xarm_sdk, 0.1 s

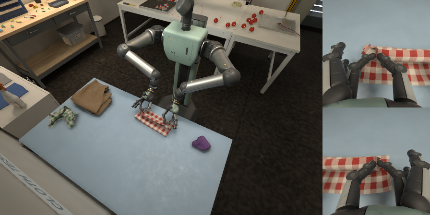R 613 -60 878, 82 -1 -57, 0 -100 1, 1, tips 0 -9 146, 23 78 145, 0 10 148, -23 78 145. L 620 144 875, 80 -6 -60, -7 -100 -1, 0, tips 0 10 146, 23 -78 145, 0 -8 148, -23 -78 145. Base. Camera 1146 393 1824, -53 -29 -80, -48 87 0
right.set_servo_cartesian([612.5, -59.6, 877.7, 179.3, -55.4, 0.4])
right.set_gripper_position(4)
right.move_thumb(0.0, -8.7, 146.0)
right.move_index(23.0, 78.0, 145.0)
right.move_middle(0.0, 9.6, 147.5)
right.move_ring(-23.0, 77.7, 145.4)
left.set_servo_cartesian([620.0, 143.9, 875.4, -179.4, -53.2, -4.8])
left.set_gripper_position(3)
left.move_thumb(0.0, 10.1, 146.0)
left.move_index(23.0, -77.6, 145.0)
left.move_middle(0.0, -8.0, 147.5)
left.move_ring(-23.0, -77.7, 144.9)
base.move(0.0, 0.0, 0.0)

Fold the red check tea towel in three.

right.set_servo_cartesian([603.6, -57.9, 869.0, 179.0, -57.6, 0.7])
right.set_gripper_position(0)
right.move_thumb(0.0, 0.5, 141.9)
right.move_index(23.0, 78.3, 144.7)
right.move_middle(0.0, -2.5, 142.5)
right.move_ring(-23.0, 79.0, 144.4)
left.set_servo_cartesian([613.4, 142.9, 867.6, -179.8, -54.7, -5.0])
left.set_gripper_position(0)
left.move_thumb(0.0, -0.9, 142.0)
left.move_index(23.0, -76.6, 145.0)
left.move_middle(0.0, 6.0, 141.5)
left.move_ring(-23.0, -76.7, 144.9)
base.move(0.1, -0.1, 0.0)
